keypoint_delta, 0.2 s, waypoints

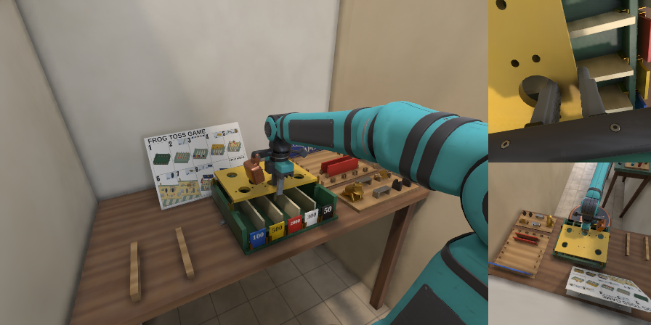R 91 434 675, -4 100 0, 40 2 -91, 21. Base. Camera 1354, -2 43 90, 100 6 0

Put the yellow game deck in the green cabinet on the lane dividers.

R501503499511501485494500523 B500500500
